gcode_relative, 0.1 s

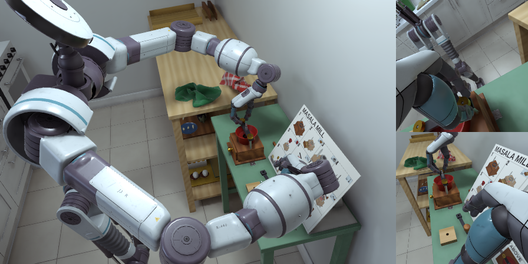R 676 -87 191, -54 19 -82, 34 94 0, 119, tips 21 -14 152, 30 130 154, 6 130 154. L 592 330 150, 0 -1 -100, 97 25 0, 14, tips 27 -40 153, 35 -76 155, 8 -74 153. Base. Camera 516 -918 1111, -8 77 -63, 99 2 -11

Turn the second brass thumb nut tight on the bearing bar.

T2 G91 G1 X0.0 Y0.0 Z0.0 A0.0 B0.0 C0.0 S0.4
T2 M100 (thumb) -1.3 0.1 0.1
